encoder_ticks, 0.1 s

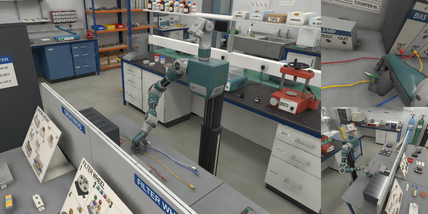R joints 8 46 -49 109 -1 -48 94, 456 -124 3, 15 39 -91, 94 -34 1, 11, tips 18 28 106, 17 65 107, 7 44 74, -10 40 66, -21 39 59. Torso joints 845. Base. Camera 1210 961 946, -59 -69 -42, -77 64 1
2135,2569,1494,3290,2038,1500,3112,11,18,28,106,17,65,107,7,44,74,-10,40,66,-21,39,59,845,0,0,2048

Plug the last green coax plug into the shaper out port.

2149,2566,1494,3275,2051,1506,3103,12,18,28,106,17,65,108,7,44,73,-10,40,65,-21,39,59,845,0,0,2048
